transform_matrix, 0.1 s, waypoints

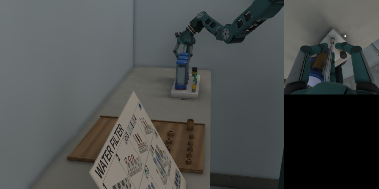R 648 -108 116, 9 6 -99, -66 -74 -11, 24, tips 0 -21 152, 18 10 152, -17 10 153. Base. Camera -617 1395 554, 69 -65 -31, -68 -73 1
matrix: 0.747 -0.659 0.093 0.648 -0.665 -0.745 0.063 -0.108 0.028 -0.108 -0.994 0.116; gripper: 0.024; thumb: 0.000 -0.021 0.152; index: 0.018 0.010 0.152; middle: -0.017 0.010 0.153
base: 0.000 0.000 0.000

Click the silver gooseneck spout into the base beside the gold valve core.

matrix: 0.747 -0.659 0.089 0.648 -0.664 -0.745 0.063 -0.107 0.024 -0.106 -0.994 0.102; gripper: 0.027; thumb: 0.000 -0.022 0.152; index: 0.019 0.011 0.152; middle: -0.019 0.011 0.153
base: 0.000 0.000 0.001
